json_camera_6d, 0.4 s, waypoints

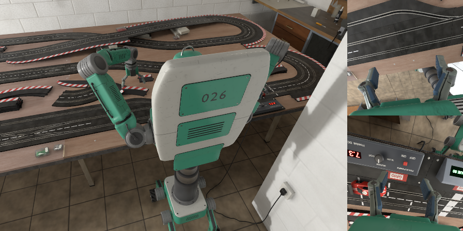R 581 -123 1583, -2 74 68, -96 18 -23, 76. L -255 -199 1407, -2 74 68, 96 -19 23, 116. Base. Camera 1080, 2 -74 -68
{"right": {"position": [0.581, -0.123, 1.583], "rotation": [0.291, 0.650, -0.702, -0.956, 0.185, -0.226], "gripper": 0.076}, "left": {"position": [-0.255, -0.199, 1.407], "rotation": [-0.294, -0.650, 0.701, 0.956, -0.187, 0.228], "gripper": 0.116}, "base": [0.000, 0.000, 0.000]}

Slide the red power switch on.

{"right": {"position": [0.559, -0.171, 1.569], "rotation": [0.291, 0.649, -0.703, -0.956, 0.184, -0.227], "gripper": 0.095}, "left": {"position": [-0.255, -0.199, 1.408], "rotation": [-0.294, -0.650, 0.701, 0.956, -0.187, 0.227], "gripper": 0.116}, "base": [0.000, 0.000, 0.000]}
